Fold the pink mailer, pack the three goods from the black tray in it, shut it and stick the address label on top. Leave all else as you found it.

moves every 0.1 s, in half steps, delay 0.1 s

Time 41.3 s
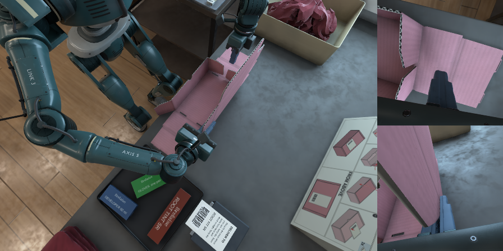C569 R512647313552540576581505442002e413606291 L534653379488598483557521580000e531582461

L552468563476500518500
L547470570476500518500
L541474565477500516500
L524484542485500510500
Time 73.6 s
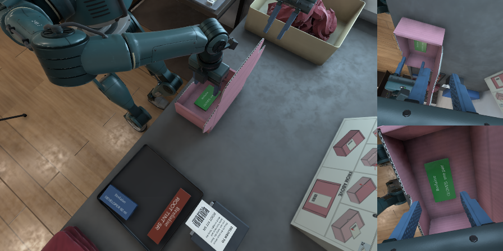C569 R506640342500600500579500439066e441569312 L554615369460574446582502443034e531583458

R436480429500536500500e429476449
R434492427501536502500e428484453
R435498424501536502500
R436498426500536500500
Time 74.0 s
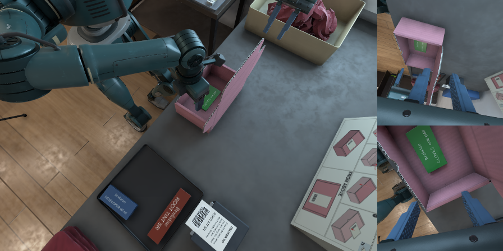C569 R491636324500600500558500418071e422563299 L554615369460574446582502443034e531583458

R436498423498536501500
R438500422498536501500
R441500422501536502500
R442500421501536502500e431504479
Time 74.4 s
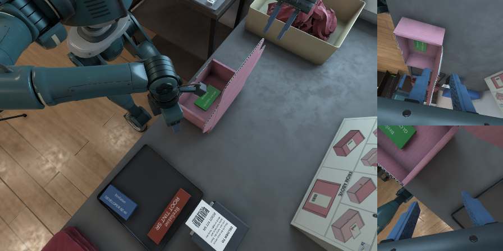C569 R477636307500600500533500406071e405564291 L554615369460574446582502443034e531583458

R444502419500536500500e436502485
R442502418498536501500
R446502420498534501500e439522486
R445502418498536501500e439532486
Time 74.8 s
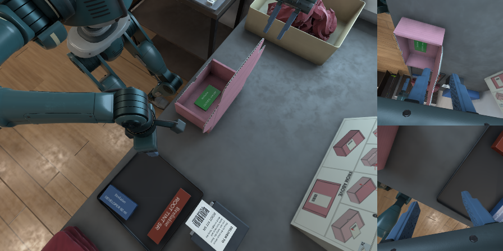C569 R465636289500600500507500400071e391566288 L554615369460574446582502443034e531583458

R444504417500536500500
R444502417500536500500
R444502419498536501500
R445502418498536501500e462522498
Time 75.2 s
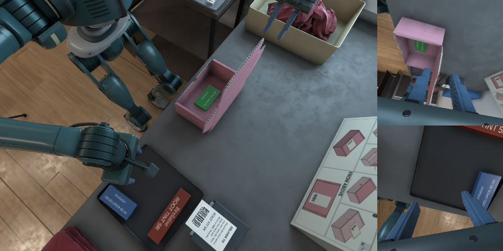C569 R454637273501600500483500402071e382570287 L554615369460574446582502443034e531583458

R444504417498536501500e469526497
R445512421500536500500e473520499
R457536439500536500500
R471556459498534501500
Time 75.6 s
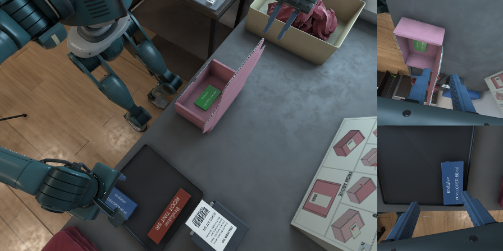C569 R443639256501600500456501410071e374575286 L554615369460574446582502443034e531583459

R486544480498520501500
hold
R500500500
hold
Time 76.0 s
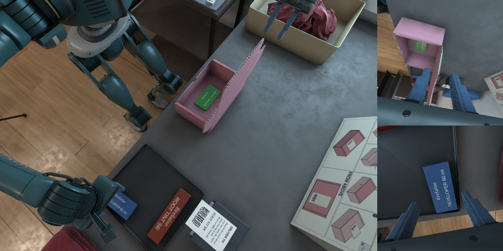C569 R440646252500600500445500416071e374578286 L554615369460574446582502443034e531583459

R500506500500500500496
R500536497
R499564493
R501564494
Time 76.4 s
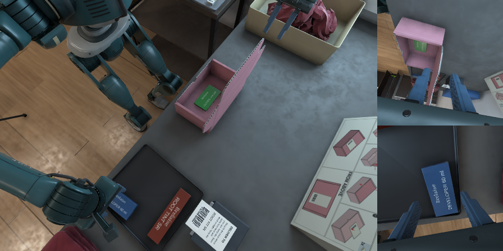C569 R440651251500600500445500416067e374579286 L554615369460574446582502443034e531583459

R500546497e507522496
R500524500e497518500
hold
hold
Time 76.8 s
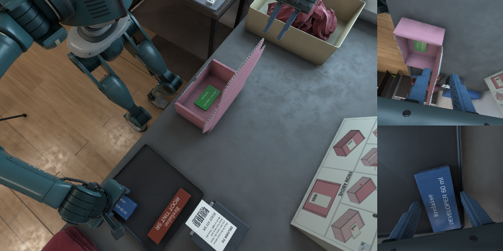C569 R440660251500600500445500416067e376583285 L554615369460574446582502443034e531583459

R500498500500500500496
hold
R500500500500500500496
hold
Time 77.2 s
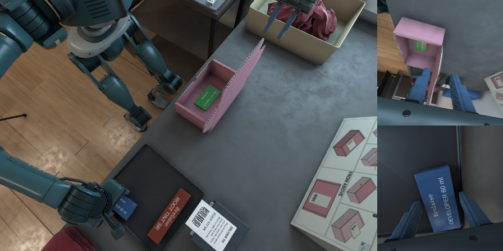C569 R440660251500600500445500416060e376584285 L554615369460574446582502443034e531583458

R500500500500500500496
hold
R500500500500500500496
hold
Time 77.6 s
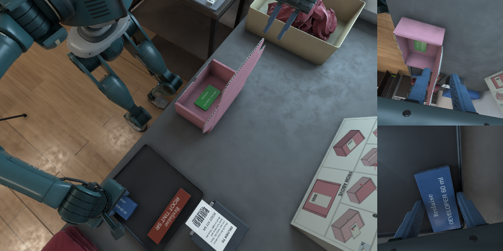C569 R440660251500600500445500416052e376584285 L554615369460574446582502443034e531583458

R500500500500500500496
hold
R500500500500500500496
hold
R500494500
R500456500
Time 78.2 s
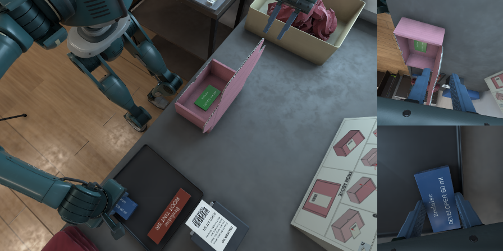C569 R440660251500600500445500416049e376584285 L554615369460574446582502443034e531583458

R500424500
R500440500
R500480500
hold
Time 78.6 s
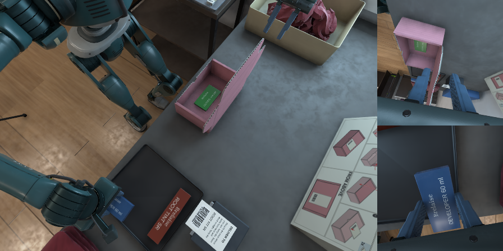C569 R440648251500600500445500416049e374581286 L554615369460574446582502443034e531583458

hold
R501462502500498500500
R504426505500492500500
R514420520500480500500
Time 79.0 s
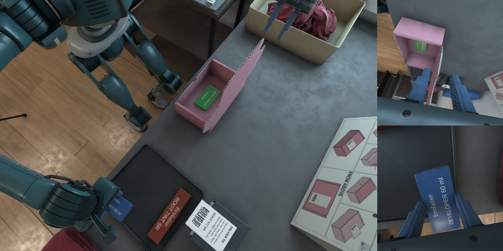C569 R440643251500600500447500415049e373579286 L554615369460574446582502443034e531583458

R526438538500468500500
R540464558500464500500e514480501
R547486570501464502500e521482501
R548500574501462502500e526486500
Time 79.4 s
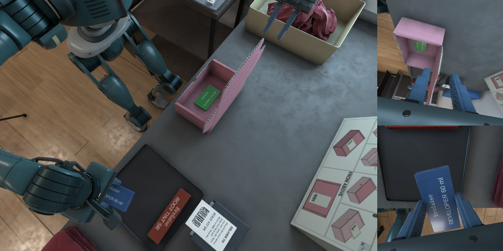C569 R446632261500600500467500405049e376575286 L554615369460574446582502443034e531583458

R551504574500462500500
R550504573502464499500
R550504576502462499500
R548504574500462500500
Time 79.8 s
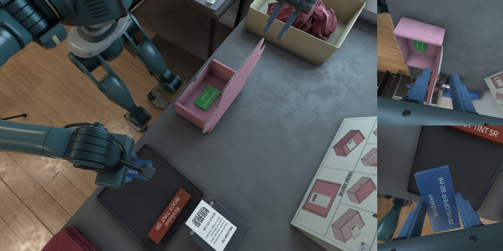C569 R456632275500600500492500400049e381573286 L554615369460574446582502443034e531583458

R550504576500462500500
R550504573502464499500e551488505
R550504573502464499500e553486508
R550504573500464500500
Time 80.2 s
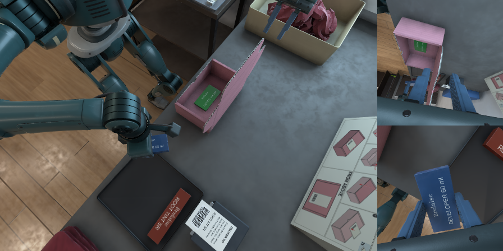C569 R468633293500600500524500403049e395571287 L554615369460574446582502443034e531583458

R550502573500464500500
R553502573502462499500
R553502570502462499500
R555504569500464500500
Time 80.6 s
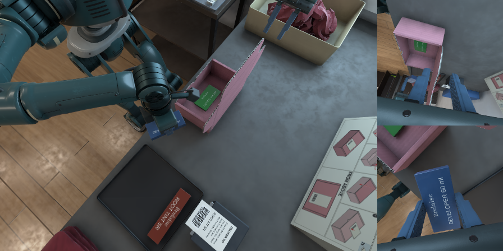C569 R478634308500600500547500412049e405570289 L554615369460574446582502443034e531583458

R557502569500464500500
R559502568500462500500e569496533
R559502568502464499500e568496538
R558502566502472499500
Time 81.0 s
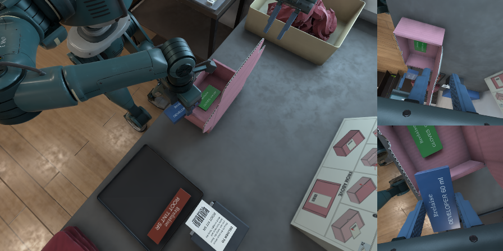C569 R490635323499600500570500429049e421570295 L554615369460574446582502443034e531583458

R556502565500478500500
R556512565
R554524562
R543546545500500497500
